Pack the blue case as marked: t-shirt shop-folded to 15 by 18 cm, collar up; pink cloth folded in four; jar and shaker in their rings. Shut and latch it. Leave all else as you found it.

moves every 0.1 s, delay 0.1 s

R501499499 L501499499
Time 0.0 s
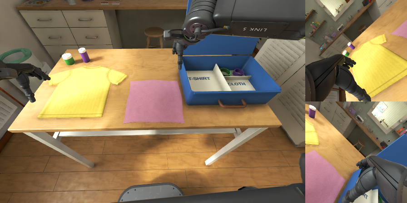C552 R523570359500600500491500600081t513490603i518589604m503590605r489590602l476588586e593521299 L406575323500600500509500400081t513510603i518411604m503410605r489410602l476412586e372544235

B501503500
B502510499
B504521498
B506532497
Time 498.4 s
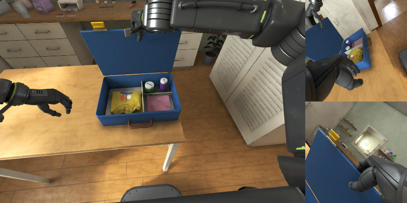C552 R485553370481588543464453580022t512522605i518556605m504557606r489557602l477558591e575526310 L420594312500600500417500444016t513475604i518447605m504446605r490446602l477444592e372550233

R504508475504498502500i500501500
R503509475504498502500
R503510476504498502500e509505498
R503511476503498502500
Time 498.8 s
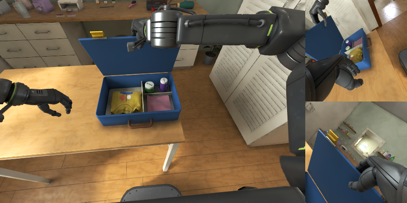C552 R486556362478586547463448577022t512522605i518557605m504557606r489557602l477558591e579528309 L420594312500600500417500444016t513475604i518447605m504446605r490446602l477444592e371550233

R504512476503498501500
R504513476503498501500
R504514477504498502500
R503514477504498502500
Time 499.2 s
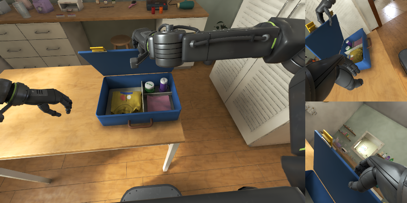C552 R487560354475583550463445574023t512522605i518557605m504557606r489557602l477558591e582531309 L420594312500600500417500444016t513475604i518447605m504446605r490446602l477444592e371550233

R503515478504498502500
R503516478504499502500
R503517479504500502500e502512502
R503517479504500503500t500501499
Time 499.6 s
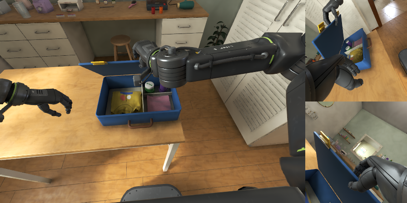C552 R488565347472580553463440571023t512522605i518557605m504557606r489557602l477558591e584535309 L420594312500600500417500444016t513475604i518447605m504446605r490446602l477444592e371550233

R503518480504500502500
R503518481504500502500
R502519482504500502500
R502519483504501502500
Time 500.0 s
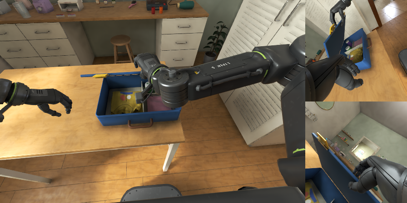C552 R488571341471577557465436568023t513521604i518557605m504557606r489557602l477558591e585540310 L420594312500600500417500444016t513475604i518447605m504446605r490446602l477444592e371550233

R502519485504501502500e497516504
R501517486504500502500e497524503
R499515487503499502500e503563496
R501515489503500502500t501502500e507594486
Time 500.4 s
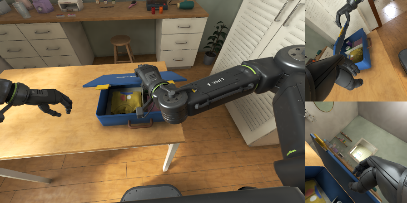C552 R488578336469573561466432565023t512521604i518557605m504557606r489557602l477558591e583547311 L420595312500600500417500444016t513475604i518447605m504446605r490446602l477444592e372551233

R505518491503501502500e507596478
R507519491504502502500e505573477
R505520490505501502500t500502500e503554478
R503519490505501502500e502543479
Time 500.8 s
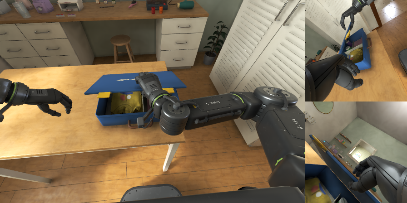C552 R489583333468571563468429563022t514522604i518557605m504557606r489557602l477558591e585574306 L420594312500600500417500444016t513475604i518447605m504446605r490446602l477444592e371550233

R502519491504501502500e502537480
R502518492503501502500e502532480
R502518493503500502500t499501500e502526482
R502517493e502522483
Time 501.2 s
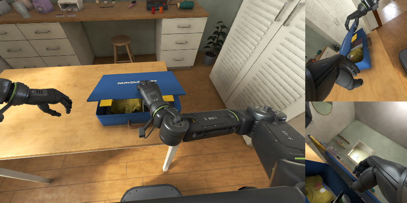C552 R489590330467567566470426560022t513522605i518557605m504557606r489557602l477558591e586588299 L420594312500600500417500444016t513475604i518447605m504446605r490446602l477444592e371550233

R502517493502500501500t499501500e502519484
R501516494e501518485
R501515495e501516485
R501514495502500500500e501515486
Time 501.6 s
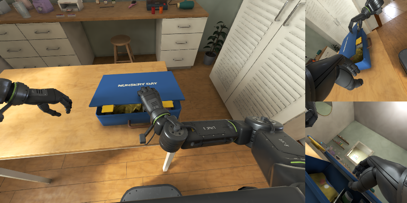C552 R490595329466565568471424558022t513522605i518557605m504557606r489557602l477558591e587595294 L420594312500600500417500444016t513475604i518447605m504446605r490446602l477444592e371550233

R502513496t499501499e501514486
R502512497e501513486
R502511497501501501500e501512486
R501510497t499501500e500511487
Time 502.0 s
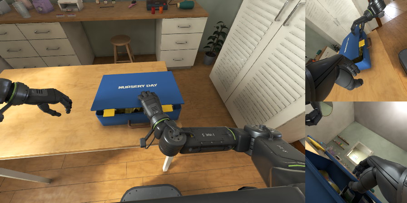C552 R490600328466564569471423557022t512522604i518557605m504557606r489557602l477558591e587600289 L420594312500600500417500444016t513475604i518447605m504446605r490446602l477444592e371550233

R501509497e500511488
R501506498e500509490
R501503499t500501500e500505494
R501501499e500502498
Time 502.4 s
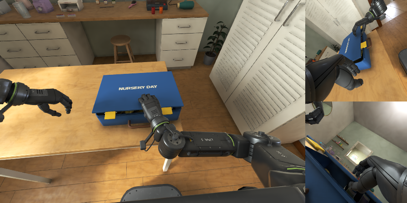C552 R490603327466563570472423557022t512522604i518557605m504557606r489557602l477558591e587603285 L420594312500600500417500444016t513475604i518447605m504446605r490446602l477444592e371550233

hold
hold
hold
Rt501501500
hold
hold
R502499499
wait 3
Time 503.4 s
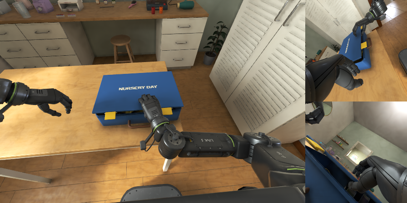C552 R490603327466563570472423557023t513522604i518557605m504557606r489557602l477558591e587604284 L420594312500600500417500444016t513475604i518447605m504446605r490446602l477444592e371550233

R501500498
R501501497
R501502496
R501503495
R502502494t499502500
R502502493
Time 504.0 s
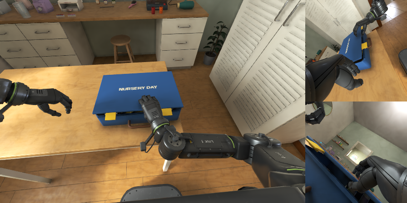C552 R490604326466563570472423557023t513522605i518557605m504557606r489557602l477558591e587604284 L420594312500600500417500444016t513475604i518447605m504446605r490446602l477444592e371550233

R502501493
R501500493e500506492
R501500494t500501500e500508490
R501500494e500508489
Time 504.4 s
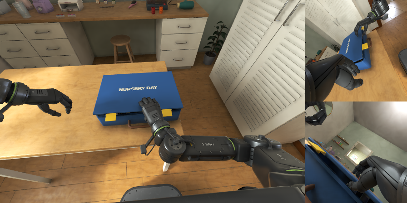C552 R490605324466564569472423557022t512522605i518557605m504557606r489557602l477558591e587605282 L420594312500600500417500444016t513475604i518447605m504446605r490446602l477444592e371550233

R502501495e500506492
R502501495
R501501495
R501501494t501501499
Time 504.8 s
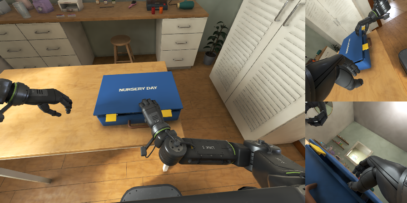C552 R490605323466564569472423557022t512522605i518557605m504557606r489557602l477558591e587608279 L420594312500600500417500444016t513475604i518447605m504446605r490446602l477444592e371550233

R501501494
R502500493
R502499492
R502497490t500499500e500505492
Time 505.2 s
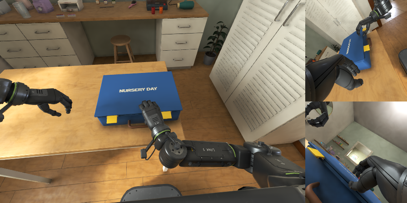C552 R491605321466563570472423557021t513523604i518557605m504557606r489557602l477558591e587608278 L420594312500600500417500444016t513475604i518447605m504446605r490446602l477444592e371550233

hold
hold
hold
hold
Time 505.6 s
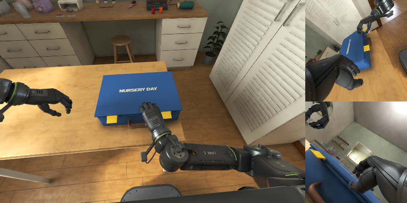C552 R491605319466564569472423557022t513522604i518557605m504557606r489557602l477558591e587610276 L420594312500600500417500444016t513475604i518447605m504446605r490446602l477444592e371550233

R501500499
hold
Re501497498 Le500497500
R501500499e502494496 L501500499e500493500
Re502490495 Le500490500
Re502488494 Le500487501
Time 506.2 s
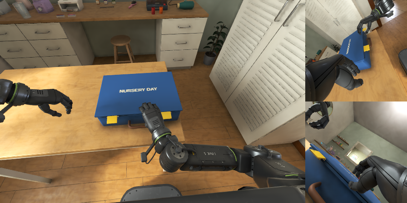C552 R491606319466563570472423557022t513522604i518557605m504557606r489557602l477558591e587610275 L420595312500600500417500444016t513475604i518447605m504446605r490446602l477444592e371551233

Re502485494 Le500485501
Re502483494 Le500483502
Re502481493 Le500481502
Re502479493 Le500479503
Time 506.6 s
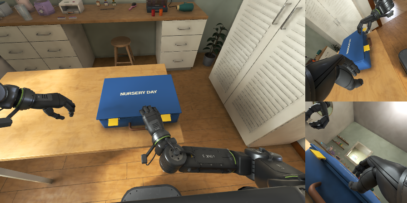C552 R491611319466563570472423557022t513522604i518557605m504557606r489557602l477558591e588611273 L420601312500600500417500444016t513475604i518447605m504446605r489446602l477444592e371551233

R501500499e501477493 Le500478503
Re501476493 Le500477504
Re500476493 Le500477505
R501500499e499476493 Le500477505
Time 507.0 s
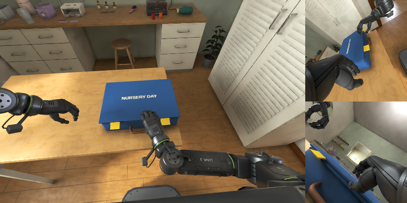C552 R491620319466563570472423557022t513522604i518557605m504557606r489557602l477558591e588612271 L420609312500600500417500444016t513475604i518447605m504446605r489446602l477444592e372552234

Re498476494 Le501477506
Re498476494 Le501477506
Re497476495 Le501478507
Re497478495 Le501479507
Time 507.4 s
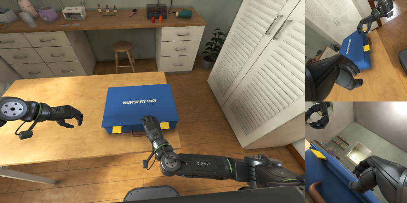C552 R491629319466563570472423557022t513522604i518557605m504557606r489557602l477558591e588613269 L420618312500600500417500444016t513475604i518447605m504446605r490446602l477444592e372554236

R501499499e497480496 Le501481507
Re497482497 Le501483506
Re497484498 L501498499e501486506
Re497487498 Le501488505
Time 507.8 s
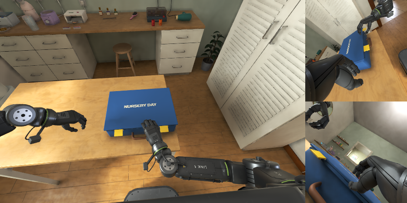C552 R491637319466563570472423557022t513522604i518557605m504557606r489557602l477558591e587614267 L420627312500600500417500444016t513475604i518447605m504446605r489446602l477444592e372556238

hold
R501498499e499493499 Le501494503
Re499495500
hold
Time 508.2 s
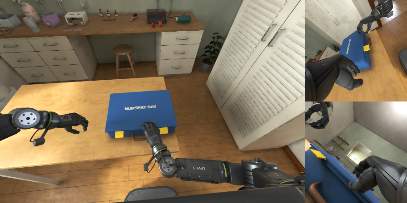C552 R491641319466563570472423557022t513522604i518557605m504557606r489557602l477558591e586615267 L420631312500600500417500444016t513475604i518447605m504446605r489446602l477444592e372557240

hold
hold
Rt500499500r500501500l500501500 L502498499
R502497499 L506498499501499499500
R503494499499499500500t500497500i500502500m500502499r500502500l500503500 L512498499502498498500t500502500i500498500m500498500r500498500l500498500
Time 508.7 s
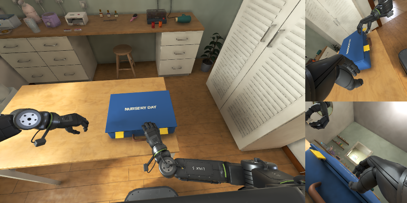C552 R491642319466564569472423557022t513522604i518557605m504557606r489557602l477559591e586615267 L420632312500600500417500444016t513475604i518447605m504446605r489446602l477444592e372557240

R506489500498499499500r500502500 L523499500503495497500
R508485501496499498500t500497501i500503501m500503500r500503500l500503500 L533500501505493497500t500503500i500497500m500497500r500497500l500497500
R512486501495499498500t500497500i500503500m500503500r500503500l500502500 L541500501507491495500
R514488502494498497500t500497500i500503500m500503500r500503500l500503500 L546499501508489494500t500503500i500498500m500498500r500498500l500497500
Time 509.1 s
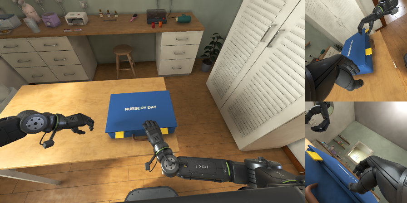C552 R493639319467566567470425559028t512519604i518560606m503560605r489560602l477562591e588614267 L428632313502600504421504439021t512477604i518444605m504444605r489444602l477442592e372558241

R518492501494498497500t500497500i500503500m500503500r500503500l500503500 L547499501508489493500t500503500i500498500m500498500r500497500
R521493502493498497500 L546499500508489492500i500498500m500498500l500498500
R525495502493498496500t500497500i500504500m500504500r500503500l500503500 L542499500509488492500t500503500i500497500m500497500r500497500l500497500
R527495503493498496500i500502500m500502500 L538500500509488492500
